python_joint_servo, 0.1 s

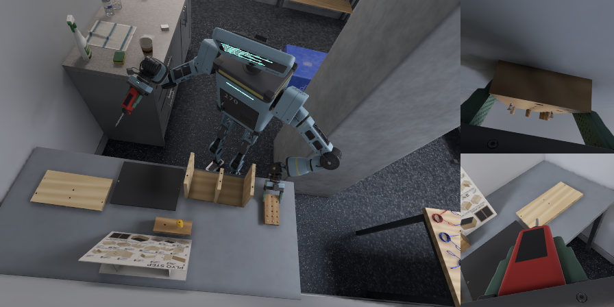R joints 40 42 9 128 41 -97 19, 492 -399 1160, 82 0 -58, -1 -100 0, 42. L joints 45 77 -99 120 -22 -71 -49, 299 469 784, 66 41 -63, -52 85 1, 90. Torso joints 492. Base. Camera 888 328 2058, -47 -17 -87, -57 81 15
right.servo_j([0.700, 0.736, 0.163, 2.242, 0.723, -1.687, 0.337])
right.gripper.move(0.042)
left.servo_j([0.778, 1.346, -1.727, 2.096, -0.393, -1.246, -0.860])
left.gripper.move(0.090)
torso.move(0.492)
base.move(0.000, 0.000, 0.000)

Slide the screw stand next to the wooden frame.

right.servo_j([0.701, 0.736, 0.163, 2.244, 0.723, -1.689, 0.338])
right.gripper.move(0.032)
left.servo_j([0.774, 1.343, -1.730, 2.098, -0.388, -1.246, -0.865])
left.gripper.move(0.085)
